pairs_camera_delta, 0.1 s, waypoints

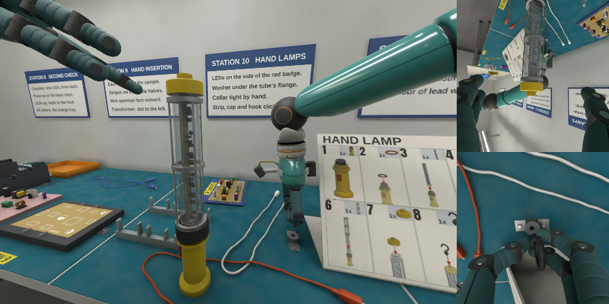R 154 153 376, 12 98 17, 23 -19 95, 0, tips 0 -10 144, 12 12 147, -12 1 143. L -132 -93 198, 82 43 38, -33 -19 93, 126, tips 0 76 145, 12 -74 147, -12 -74 147. Base. Camera 284, 0 -98 -20

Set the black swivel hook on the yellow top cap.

R: position x=+0 y=-14 z=-3 rotation rx=-0.1 ry=+0.2 rz=+0.3 thumb thumb_x=+0 thumb_y=+18 thumb_z=-9 index index_x=+0 index_y=-24 index_z=-12 middle middle_x=+0 middle_y=-5 middle_z=-2 | L: position x=-1 y=+0 z=+0 rotation rx=-0.1 ry=+0.0 rz=+0.0 thumb thumb_x=+0 thumb_y=+1 thumb_z=+0 index index_x=+0 index_y=+0 index_z=+0 middle middle_x=+0 middle_y=+0 middle_z=+0 | base forward=+0 left=+0 turn_left=+0.1
